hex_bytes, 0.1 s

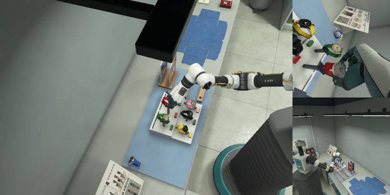R 58 1168 638, -51 84 20, -36 1 -93, 23, tips 15 20 124, 15 72 125, 6 45 63, -10 43 56, -22 42 51. Base. Camera 1397, -6 87 49, 100 7 0

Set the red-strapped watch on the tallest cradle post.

8197FB821800800800EB0800800800800800800800800800800800800800800800800800800
